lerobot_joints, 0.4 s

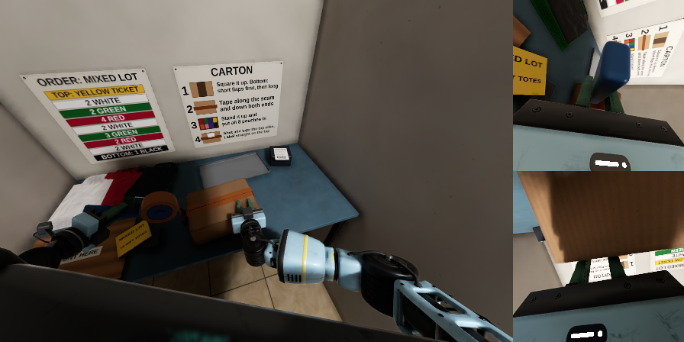R joints 56 4 -93 81 -34 -60 96, 501 123 116, 91 36 -20, -37 93 0, 30. L joints -22 23 40 124 66 -43 -143, 355 487 196, 94 -7 -33, 27 -44 86, 22. Torso joints 517. Base. Head 9 41. Camera 93 13 650, 74 11 -66, 15 -99 0
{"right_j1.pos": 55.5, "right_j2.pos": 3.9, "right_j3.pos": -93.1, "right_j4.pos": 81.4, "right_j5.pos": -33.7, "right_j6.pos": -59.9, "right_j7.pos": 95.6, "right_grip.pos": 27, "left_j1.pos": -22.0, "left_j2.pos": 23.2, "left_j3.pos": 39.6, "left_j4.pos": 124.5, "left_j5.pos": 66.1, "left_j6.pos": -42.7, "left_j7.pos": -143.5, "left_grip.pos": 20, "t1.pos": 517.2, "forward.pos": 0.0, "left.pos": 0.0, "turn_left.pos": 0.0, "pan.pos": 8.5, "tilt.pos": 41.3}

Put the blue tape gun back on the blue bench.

{"right_j1.pos": 55.5, "right_j2.pos": 4.0, "right_j3.pos": -93.2, "right_j4.pos": 81.1, "right_j5.pos": -32.1, "right_j6.pos": -59.6, "right_j7.pos": 94.9, "right_grip.pos": 27, "left_j1.pos": -15.6, "left_j2.pos": 26.8, "left_j3.pos": 34.9, "left_j4.pos": 133.7, "left_j5.pos": 45.7, "left_j6.pos": -55.8, "left_j7.pos": -129.6, "left_grip.pos": 0, "t1.pos": 516.2, "forward.pos": -0.1, "left.pos": 0.0, "turn_left.pos": 0.0, "pan.pos": 8.7, "tilt.pos": 41.4}
